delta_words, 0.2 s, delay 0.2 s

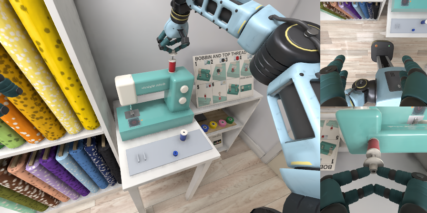R 45 205 579, -13 91 40, -95 0 -31, 9, tips 19 -13 108, 19 12 108, -19 6 107, -19 -6 107. L -242 93 99, 0 100 0, 95 0 31, 112, tips 19 66 131, 19 -66 131, -19 -66 131, -19 66 131. Base. Head -18 42. Camera 560, 0 67 74, 100 0 0

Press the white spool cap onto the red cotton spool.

R down 8 away 1 tipright 1 close 9t500504498i500494496m500495497r500505497 L right 0 B500500500 E500500
